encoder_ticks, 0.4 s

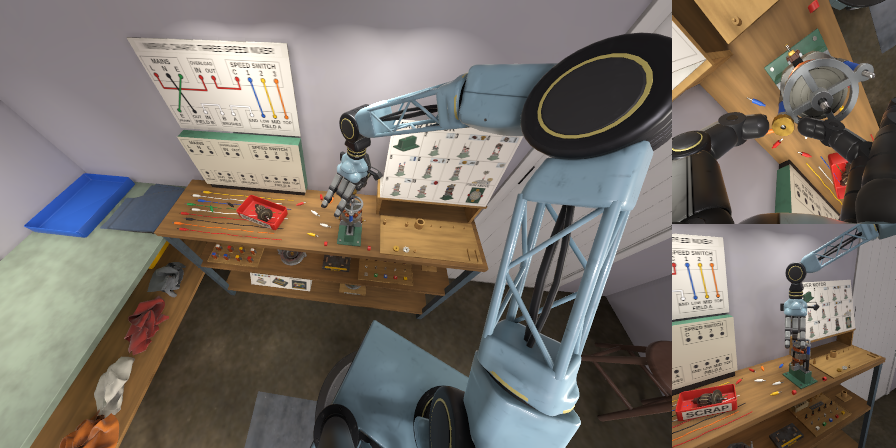R joints -16 39 44 95 -31 59 -98, 551 498 186, 0 0 -100, -98 21 0, 30, tips 0 -28 158, 30 119 162, 0 25 160, -30 122 159. Torso joints 531. Camera 15 241 807, 49 31 -81, 53 -85 0
1871,2490,2550,3131,1693,2718,938,30,0,-28,158,30,119,162,0,25,160,-30,122,159,531

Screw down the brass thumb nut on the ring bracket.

1869,2490,2548,3129,1694,2719,943,25,0,-25,158,30,124,157,0,22,160,-30,124,157,531
